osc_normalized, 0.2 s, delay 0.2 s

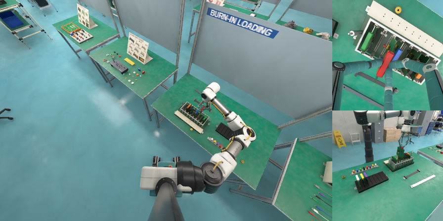R 588 -330 248, 0 0 -100, 64 76 0, 7, tips 0 -17 199, 7 4 197, -2 4 198. Base. Camera 42 -8 1197, 47 2 -88, 3 -100 -1

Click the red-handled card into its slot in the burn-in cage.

[0.004, 0.000, -0.028, 0.008, 0.001, -0.020, 0.82, 0.000, 0.000, 0.000, 0.000, 0.000, 0.000, 0.000, 0.000, 0.000, 0.000, 0.000, 0.000]
